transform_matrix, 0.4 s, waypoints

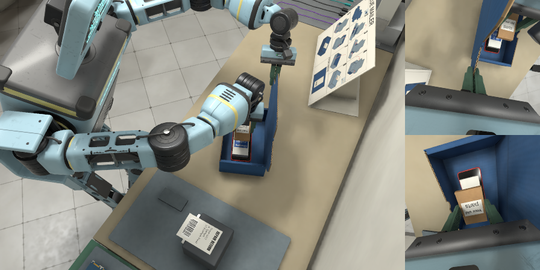R 550 62 111, 0 0 -100, 100 6 0, 52. L 632 226 182, 1 -37 -93, -100 -4 0, 2. Base. Camera 551 -598 1072, -12 53 -84, 98 18 -2
right matrix: -0.059 0.998 -0.003 0.550 0.998 0.059 -0.005 0.062 -0.004 -0.004 -1.000 0.111; gripper: 0.052
left matrix: 0.037 -0.999 0.014 0.632 -0.929 -0.040 -0.368 0.226 0.368 0.001 -0.930 0.182; gripper: 0.002
base: 0.000 0.000 0.000

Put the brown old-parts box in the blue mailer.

right matrix: -0.064 0.998 -0.003 0.551 0.998 0.064 0.002 0.061 0.002 -0.003 -1.000 0.084; gripper: 0.042
left matrix: 0.037 -0.999 0.015 0.632 -0.928 -0.040 -0.370 0.225 0.370 0.000 -0.929 0.182; gripper: 0.000
